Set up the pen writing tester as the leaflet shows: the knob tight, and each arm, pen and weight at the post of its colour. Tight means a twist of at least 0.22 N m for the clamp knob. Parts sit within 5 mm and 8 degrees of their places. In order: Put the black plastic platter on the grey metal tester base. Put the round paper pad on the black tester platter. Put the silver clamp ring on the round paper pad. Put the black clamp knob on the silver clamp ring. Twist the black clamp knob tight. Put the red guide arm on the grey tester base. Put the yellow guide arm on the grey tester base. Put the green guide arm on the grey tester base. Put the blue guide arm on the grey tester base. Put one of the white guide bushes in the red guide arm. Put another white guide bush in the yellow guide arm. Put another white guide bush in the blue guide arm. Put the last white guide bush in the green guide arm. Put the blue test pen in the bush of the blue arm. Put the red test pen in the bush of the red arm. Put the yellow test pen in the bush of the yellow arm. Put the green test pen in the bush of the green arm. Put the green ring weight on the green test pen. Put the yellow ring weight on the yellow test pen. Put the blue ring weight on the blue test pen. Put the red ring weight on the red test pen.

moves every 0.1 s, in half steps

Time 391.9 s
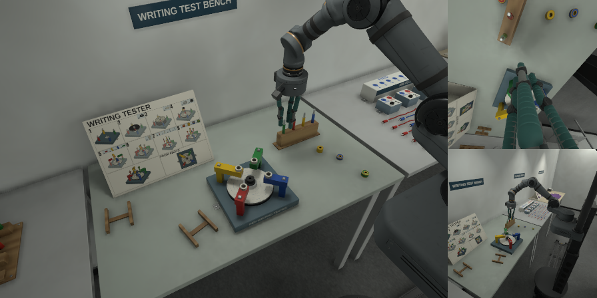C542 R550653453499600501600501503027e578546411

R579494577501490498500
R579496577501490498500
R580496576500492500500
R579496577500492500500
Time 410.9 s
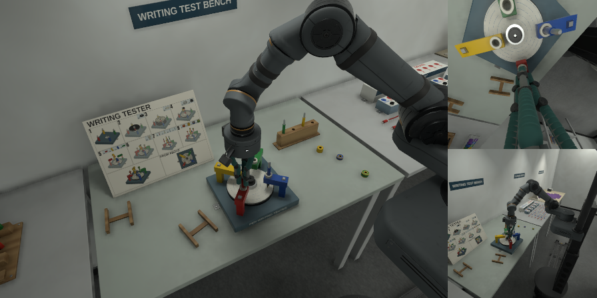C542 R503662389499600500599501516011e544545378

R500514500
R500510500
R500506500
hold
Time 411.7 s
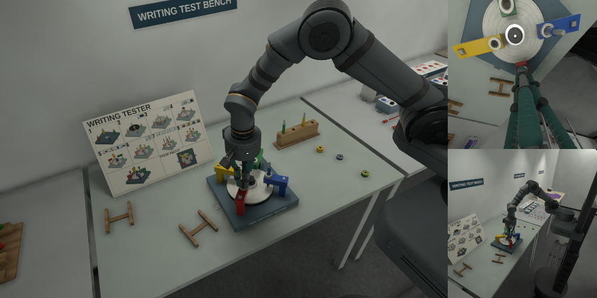C542 R503664389498600500599502516016e544547378

hold
hold
R500490500
R500472500
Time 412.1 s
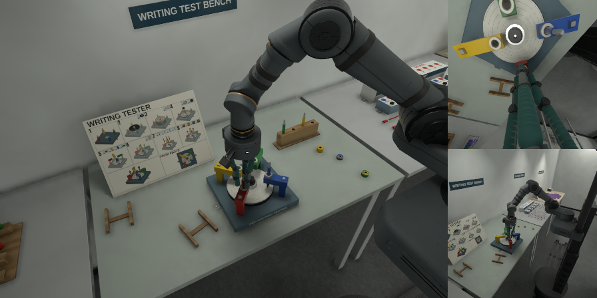C542 R503662389498600500599502516021e544546378

R500448500
R500424500
R508420507500500500507
R520432523
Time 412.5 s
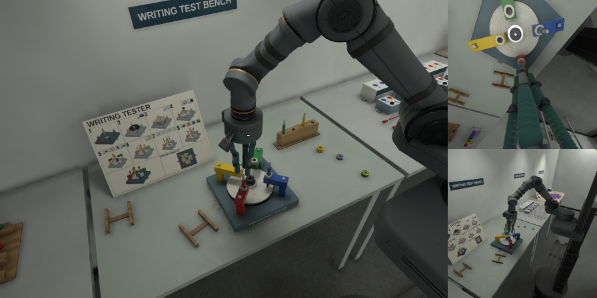C542 R504647390498600500599502516023e550538376

R537454546
R552478570501498498500
R565498583499496497500
R566506586
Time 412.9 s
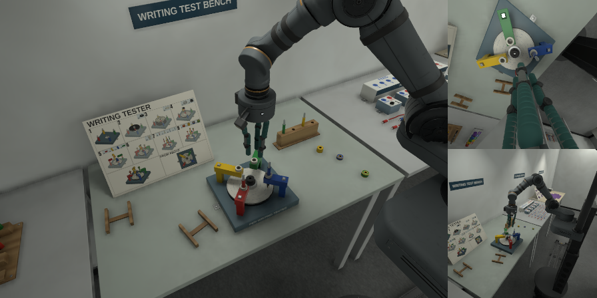C542 R516643405499600500598501518028e559535383

R566508586500496500500
R566508586e547510549
R566508586501496498500
R566510586501496498500
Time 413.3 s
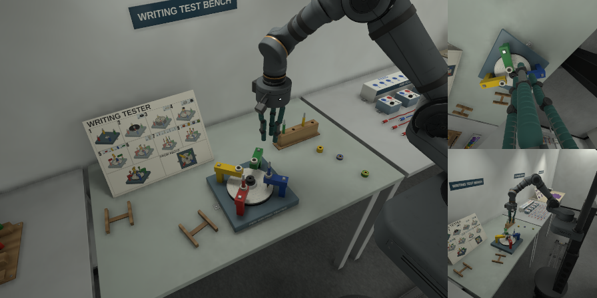C542 R529645424499600500598501521028e568537394

R564510585500496500500
R565510583500496500500
R566508586
R566508586503496499500
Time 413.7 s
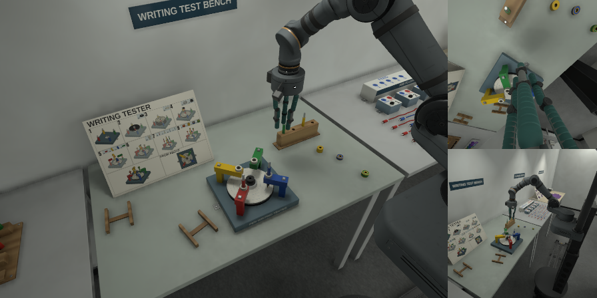C542 R542647440499600499597501523028e576540404

R564508585
R564508585501496498500
R566508587500496500500
R566510587502496501500
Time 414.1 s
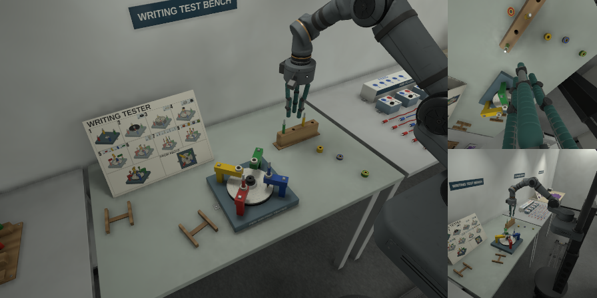C542 R555648459500600499597501526028e583547415

R566512586
R564512585501496498500
R557520576
R545532561
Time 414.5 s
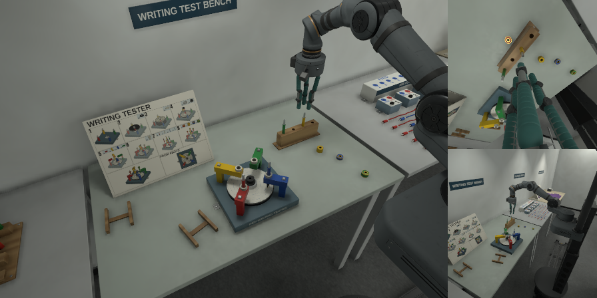C542 R570652479500600499596500528028e590559426

R530536542
R514528522
R502518507
R499510502
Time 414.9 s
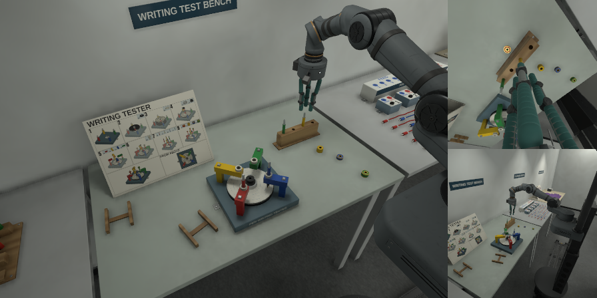C542 R573658483500600499596500529028e592566430

R500506500502500501500
hold
hold
hold
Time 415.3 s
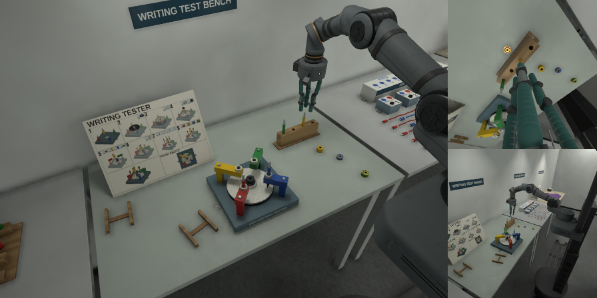C542 R573658483500600500596500529028e592566430

R499516502
R499536502
R500556500
R498564499
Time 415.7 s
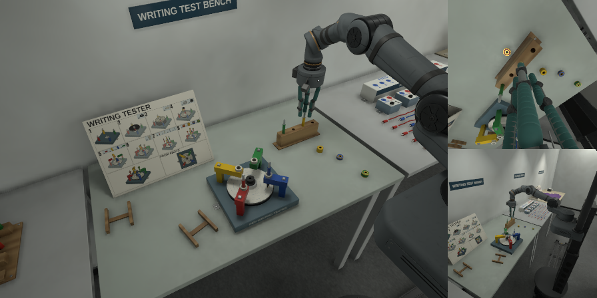C542 R573667483500600500596500529028e591570431

R498556499
R500538500
R501518503
R500506500
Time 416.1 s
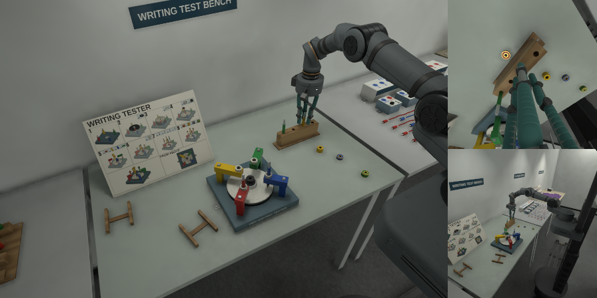C542 R573674483500600500596500529028e591576432

hold
R500500500500500500481
hold
hold
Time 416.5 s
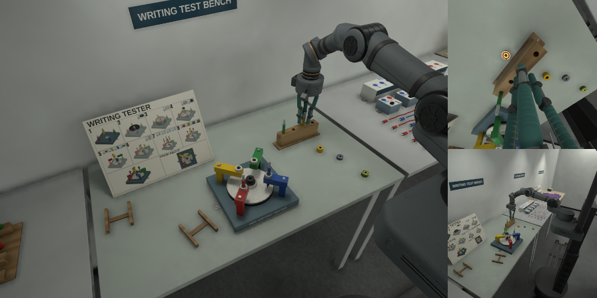C542 R573674483500600500596500529021e591576432

hold
hold
hold
hold
R500500500500500500497
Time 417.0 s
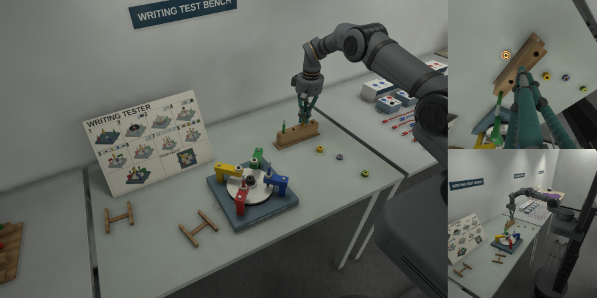C542 R573674483500600500596500529011e591576432

hold
hold
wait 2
R500480500
R500456500
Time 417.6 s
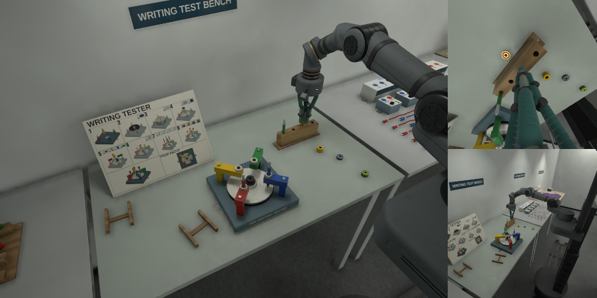C542 R573673483500600500596500528011e591575432

R500428500
R499410497
R491400489
R478402478
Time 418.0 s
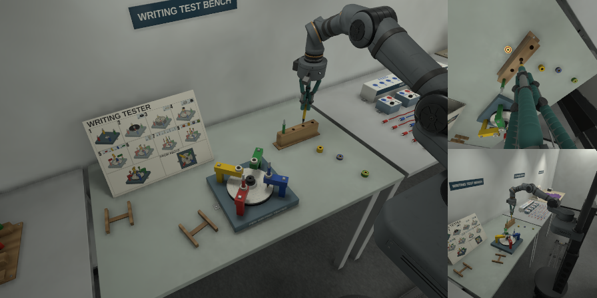C542 R572655482500600501596500528011e592563429

R460410461
R445426445
R433444435
R427462429
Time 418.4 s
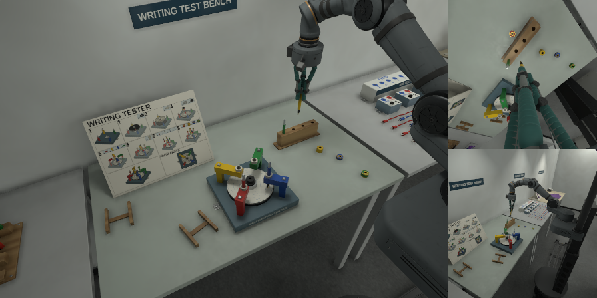C542 R562639472500600501596500529011e587549420

R422478425e465466454
R421492423
R422498423
R421500423
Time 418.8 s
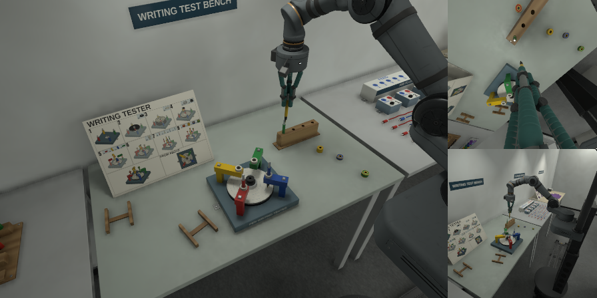C542 R545636455500600500596500528011e578543410

R420500424
R420498424
R420498424
R420500424
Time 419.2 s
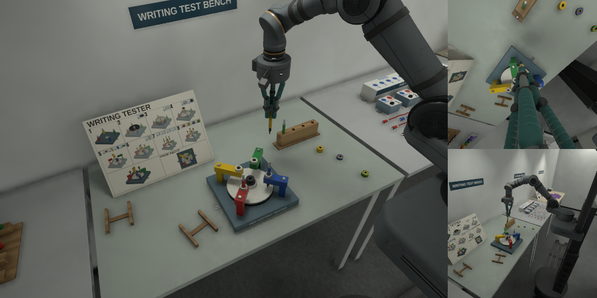C542 R530635441500600500596500528011e569540401

R420500424
R420500424
R420502424
R424506426
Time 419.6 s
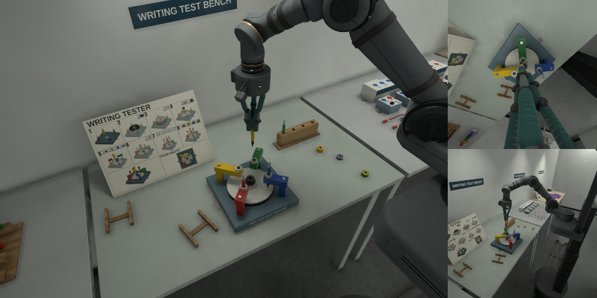C542 R511636422500600500596500529011e558540392

R434516438
R450528454
R471530473
R487524487
